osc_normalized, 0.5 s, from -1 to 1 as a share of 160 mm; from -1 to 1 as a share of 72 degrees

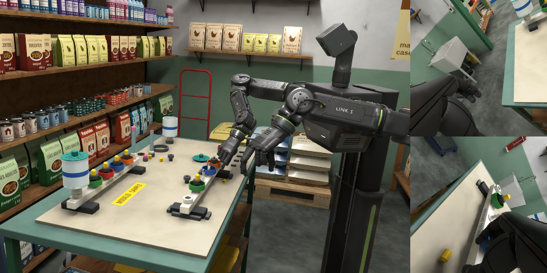R 469 -75 91, 24 -18 -96, 61 79 1, 22, tips 13 15 105, 13 62 105, 5 36 63, -9 34 55, -18 33 50. L 529 409 264, 0 0 -100, -98 -21 0, 69, tips 13 2 105, 20 -80 105, 5 -80 105, -8 -33 55, -18 -33 50. Base. Camera 874 1227 598, -23 -93 -28, -97 22 5

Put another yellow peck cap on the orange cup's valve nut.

[-0.004, 0.001, -0.048, -0.013, -0.013, 0.011, 0.51, 0.001, 0.008, 0.000, 0.001, 0.002, -0.001, 0.000, 0.000, 0.001, 0.001, 0.000, 0.008, 0.000, 0.000, 0.000, 0.000, 0.000, 0.000, 0.000, 0.000, 0.000, -0.71, 0.000, 0.000, 0.000, 0.000, 0.000, 0.000, 0.000, 0.000, 0.000, 0.000, 0.000, 0.000, 0.000, 0.000, 0.000, 0.000, 0.000, 0.000]
